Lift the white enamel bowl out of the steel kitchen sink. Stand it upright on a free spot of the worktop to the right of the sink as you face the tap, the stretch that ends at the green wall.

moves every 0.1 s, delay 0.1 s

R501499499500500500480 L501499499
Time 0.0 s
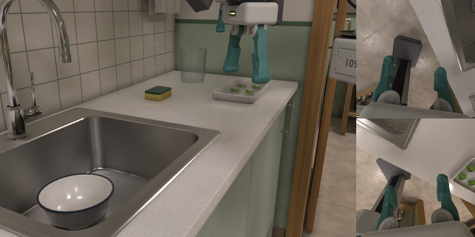C519 R532519472500600500469500595072e590424440 L524526371500600500469500595072e592436359

R498503497499502501500
R493509494498506501500
R485517489497511502500
R478524484495515503500
R473529480494518503500
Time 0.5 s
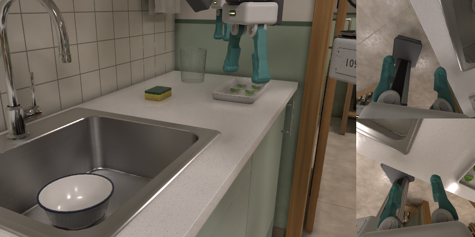C519 R525526467497600495484505599052e585426443 L524526370500600500469500595072e591436359

R472531480494520504500
R471532479494520504500
R472531480494520504500
R472531480493520504500
R471531480494520504500
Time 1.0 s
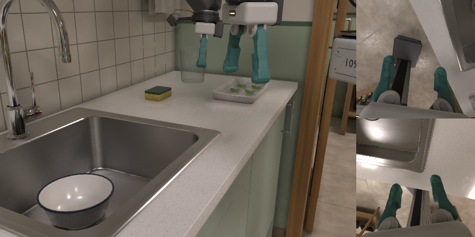C519 R512541459490599487513514598052e570433449 L524526370500600500469500595072e592436359

R471532480494520504500
R471531480494519504500
R471532480493520505500
R471531481493520505500
R471532481494520504500
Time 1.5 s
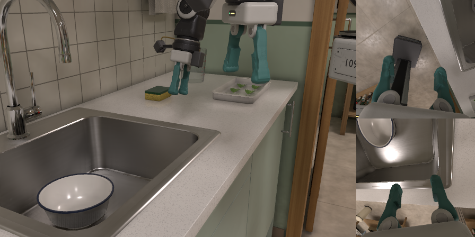C519 R496558449479596481546527585052e555445452 L524526370500600500469500595072e592435359

R472531481494520504500
R472532481494520504500
R472532482494520504500
R471533482494520504500
R471533483494520505500
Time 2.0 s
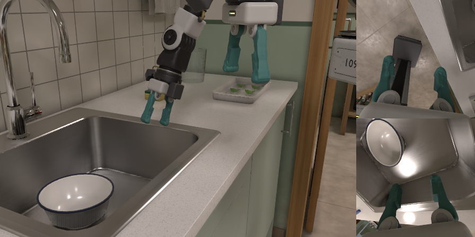C519 R481575440468593481569537563052e544460451 L524526370500600500469500595072e592435359

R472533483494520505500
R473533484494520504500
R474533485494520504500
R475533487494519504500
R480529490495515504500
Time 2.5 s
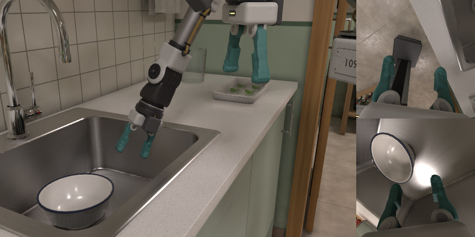C519 R469590434458589484581545537052e536479448 L524526370500600500469500595072e592435359

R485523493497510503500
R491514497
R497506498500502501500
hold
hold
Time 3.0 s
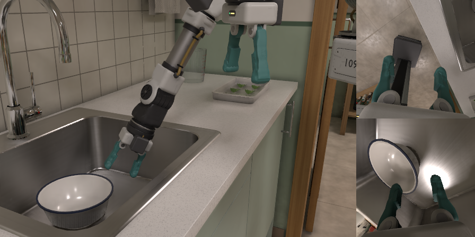C519 R465597432454588485583548528052e534488445 L524526370500600500469500595072e592435359

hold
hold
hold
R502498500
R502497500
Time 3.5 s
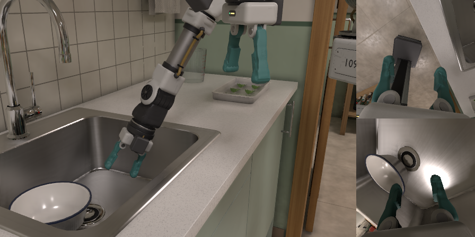C519 R465597432454588485583548528052e534488446 L524526370500600500469500595072e592435359

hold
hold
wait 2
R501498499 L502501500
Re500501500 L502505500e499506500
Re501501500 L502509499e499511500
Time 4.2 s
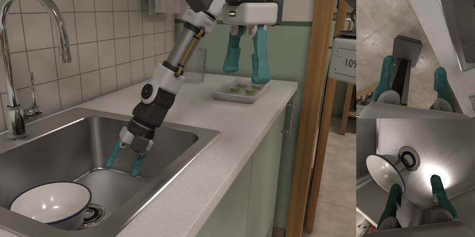C519 R465597432454588485583548528052e534487446 L524528371500600500469500595072e592436359

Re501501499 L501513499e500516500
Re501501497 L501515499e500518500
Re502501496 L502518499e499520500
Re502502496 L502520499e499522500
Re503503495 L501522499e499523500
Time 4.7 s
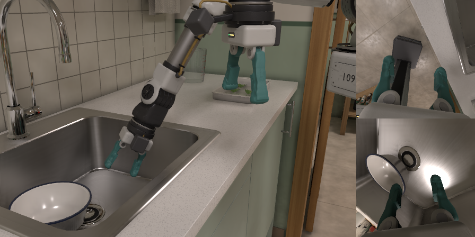C519 R465597432454588485583548528052e535488445 L524536370500600500469500595072e592444359

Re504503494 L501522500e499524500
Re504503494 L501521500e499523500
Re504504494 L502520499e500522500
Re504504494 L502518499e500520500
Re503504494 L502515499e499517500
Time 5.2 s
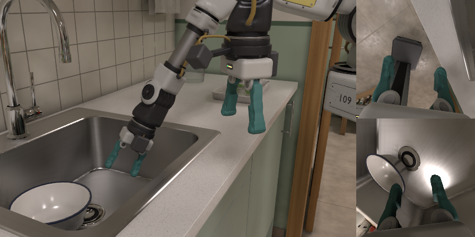C519 R465597432454588485583548528052e538489443 L524546370500600500469500595072e592455359

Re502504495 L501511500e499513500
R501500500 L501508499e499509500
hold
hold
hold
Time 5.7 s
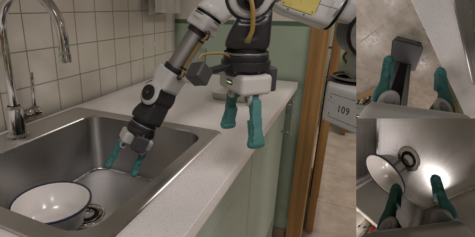C519 R465597432454588485583548528052e538490442 L524550370500600500469500595072e592459359

R496499492500502500500
R490499484500504500500
R482499475500506500500
R479499470500507500500
R480498472500507501500
R486498478500505501500
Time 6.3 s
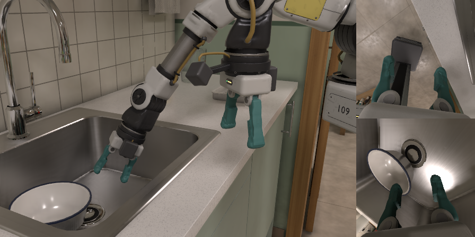C519 R457597421453588489586548520052e536495426 L524550370500600500469500595072e592459359

R493499489
hold
hold
hold
hold
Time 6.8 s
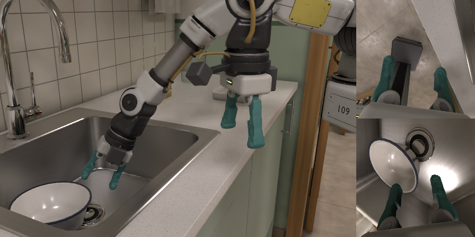C519 R455597419453588490586548518052e536497423 L524550370500600500469500595072e592459359

R496507499
R490517498
R485527498500501500500
R483531497500501500460
R485528497500500501460
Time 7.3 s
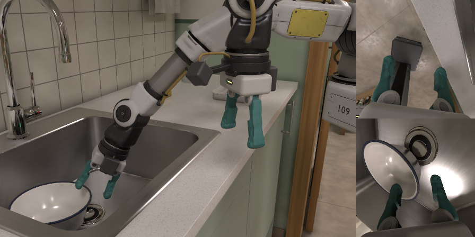C519 R449606418453588490586548517052e534510421 L524550370500600500469500595072e592459359

R490520497500500501460
R495510499
R499503499500500500460
R501499500500500500483
hold
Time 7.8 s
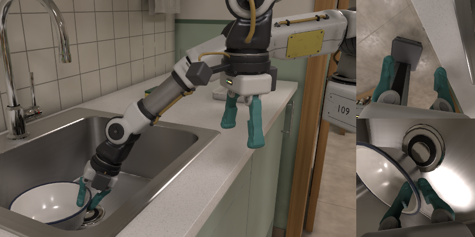C519 R446612417453588490586548517003e534520421 L524550370500600500469500595072e592459359

R501498500500500501500
R501497499
R502490500
R504481502
R506472505
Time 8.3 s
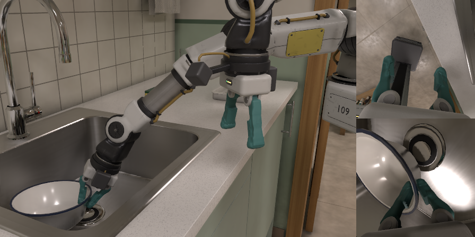C519 R446609418453588490586548517002e534516421 L524550370500600500469500595072e592459359

R508468507
R506476505
R504488502
hold
hold
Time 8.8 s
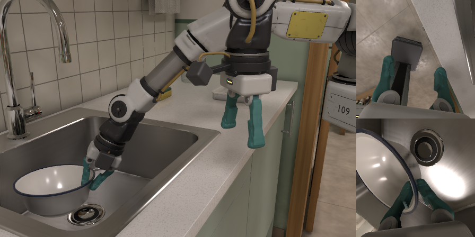C519 R448601420453588490586548517002e535506422 L524550370500600500469500595072e592459359

hold
R506489506
R511479513
R518466521
R524458527501500501500
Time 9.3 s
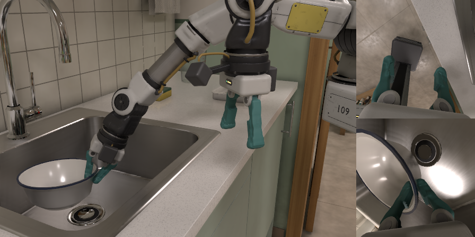C519 R451594424453587490586548517002e536497425 L524550370500600500469500595072e592459359

R528454530502500501500
R530454533
R531457535502500501500e524457518
R532460537 L501499500
R534464539502500501500
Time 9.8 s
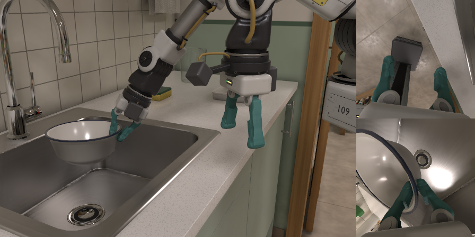C519 R467572442451587493585550519002e547474435 L524550370500600500469500595072e592459359

R536467540
R537472542502500500500
R538475544502500500500
R540480545502500501500
R540485545
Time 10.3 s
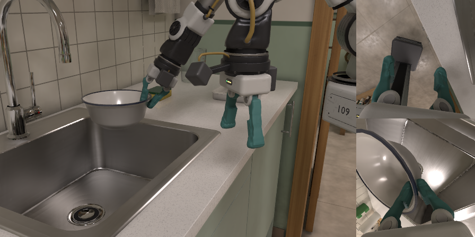C519 R485560462450586495584550520003e562461446 L524550371500600500469500595072e592459359

R541490547502500501500
R541493547
R542496547502500501500
R542498547
R542500547502500501500
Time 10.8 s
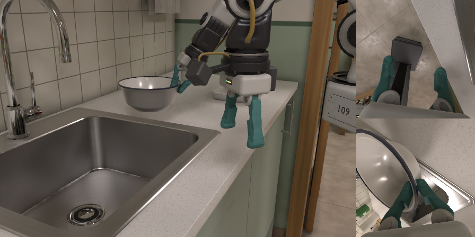C519 R502558483449586497584550521003e574456455 L524550371500600500469500595072e592459359

R541500546
R541502546502500501500
R540505546
R539512544501501501500
R535518538
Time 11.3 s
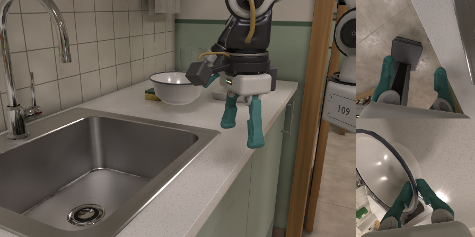C519 R523562507448585498583551522003e580458464 L524550371500600500469500595072e592459359

R525521526
R514520515
R506515505
R503510501
hold
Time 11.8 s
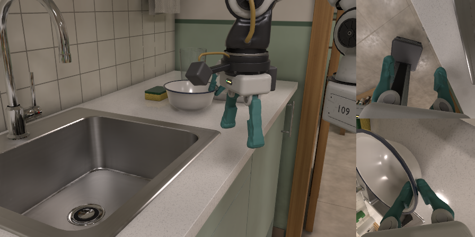C519 R528570513448585499583551522002e581463473 L524550370500600500469500595072e592459359

hold
hold
R500500499500500500540
R500500499500500500540
R500500499500500500540
R501499499500500500540
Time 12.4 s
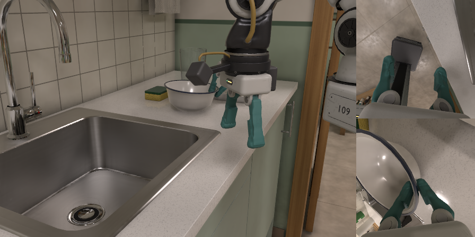C519 R528570513448585499583551522035e581464473 L524550371500600500469500595072e592459359

R501498499500500500517
hold
R502498499
R506492500
R510484500
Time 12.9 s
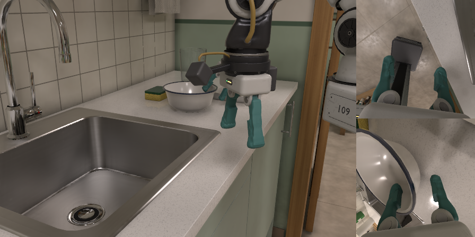C519 R528570513448586499583551522052e581463472 L524550371500600500469500595072e592459359

R515471500
R517461500
R513457499
R507458500
R503466500
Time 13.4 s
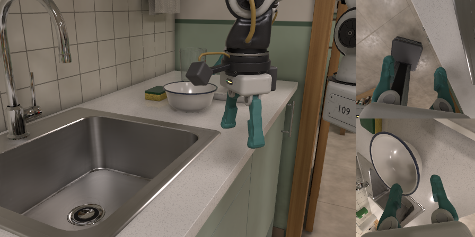C519 R534553513448585499583551522052e586455461 L524550370500600500469500595072e592459359

R501475500
R501487500
hold
R501498499
hold
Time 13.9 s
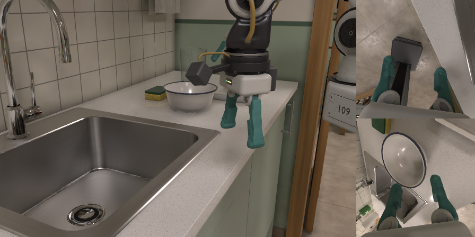C519 R534546513448586499583551522052e588453458 L524550371500600500469500595072e592459359

hold
hold
hold
hold
hold
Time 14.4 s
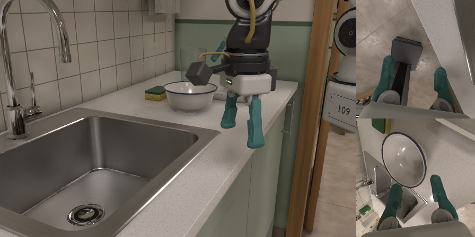C519 R534546513448586499583551522052e588453458 L524550371500600500469500595072e592459359

hold
hold
hold
hold
hold
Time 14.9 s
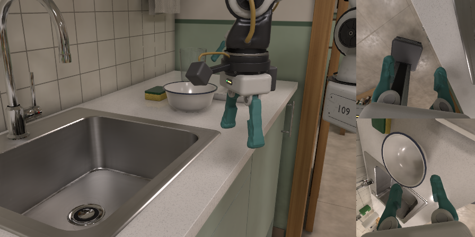C519 R534546513448586499583551522052e588453458 L524550371500600500469500595072e592459359

done
